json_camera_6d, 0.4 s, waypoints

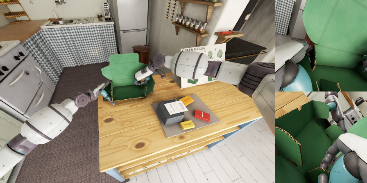R 20 -62 814, -8 46 89, -98 11 -14, 0, tips 23 46 132, 29 64 135, 9 56 79. L -169 11 772, 81 29 52, 16 74 -66, 119, tips 19 45 130, 29 -160 130, 6 -159 133. Base. Head -13 45. Camera 572, 0 -70 -71
{"right": {"position": [0.020, -0.062, 0.814], "rotation": [0.167, 0.882, -0.441, -0.983, 0.114, -0.145], "gripper": 0.000, "thumb": [0.023, 0.046, 0.132], "index": [0.029, 0.064, 0.135], "middle": [0.009, 0.056, 0.079]}, "left": {"position": [-0.169, 0.011, 0.772], "rotation": [0.569, -0.612, -0.550, 0.158, 0.737, -0.657], "gripper": 0.119, "thumb": [0.019, 0.045, 0.130], "index": [0.029, -0.160, 0.130], "middle": [0.006, -0.159, 0.133]}, "base": [0.000, 0.000, 0.000], "head": [-0.225, 0.790]}

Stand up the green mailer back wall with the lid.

{"right": {"position": [0.019, -0.058, 0.816], "rotation": [0.173, 0.879, -0.445, -0.982, 0.119, -0.147], "gripper": 0.000, "thumb": [0.027, 0.062, 0.123], "index": [0.032, 0.047, 0.124], "middle": [0.009, 0.056, 0.079]}, "left": {"position": [-0.167, -0.005, 0.769], "rotation": [0.554, -0.666, -0.499, 0.166, 0.676, -0.718], "gripper": 0.119, "thumb": [0.021, 0.043, 0.132], "index": [0.030, -0.158, 0.131], "middle": [0.006, -0.148, 0.142]}, "base": [0.000, 0.000, -0.001], "head": [-0.229, 0.790]}
